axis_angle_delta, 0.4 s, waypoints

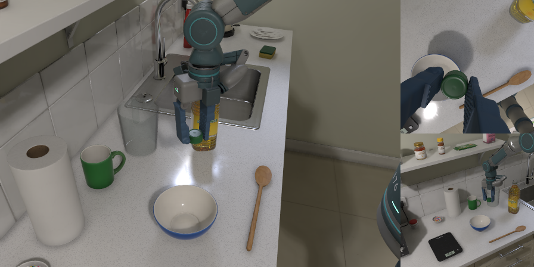R 645 69 1125, -1 -1 -100, -75 -66 2, 35. Camera 517 678 1573, 17 -79 -59, -97 -24 4

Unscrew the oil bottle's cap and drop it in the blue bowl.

position: -0.9 7.3 -12.1; rotation: 0.90 -0.43 -0.03 0.4; gripper: 2.6
